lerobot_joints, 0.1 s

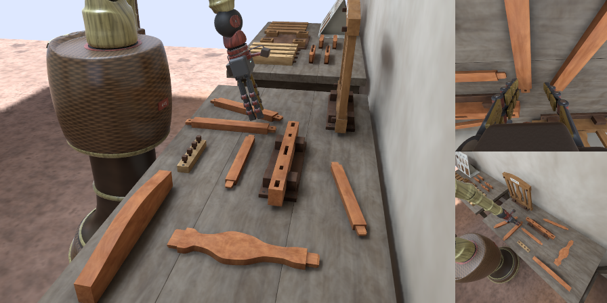R joints -7 0 67 95 131 1 47, 509 62 68, 32 5 -95, -16 99 0, 60. Torso joints 210. Base. Camera 894 -1063 553, -35 81 -47, 92 39 -2
{"j1.pos": -6.6, "j2.pos": 0.0, "j3.pos": 67.2, "j4.pos": 94.9, "j5.pos": 130.8, "j6.pos": 1.4, "j7.pos": 46.6, "grip.pos": 45, "t1.pos": 209.9, "forward.pos": 0.0, "left.pos": 0.0, "turn_left.pos": 0.0}

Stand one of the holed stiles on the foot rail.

{"j1.pos": -5.5, "j2.pos": -7.0, "j3.pos": 74.3, "j4.pos": 94.9, "j5.pos": 130.7, "j6.pos": 1.6, "j7.pos": 46.1, "grip.pos": 45, "t1.pos": 209.9, "forward.pos": 0.0, "left.pos": 0.0, "turn_left.pos": 0.0}
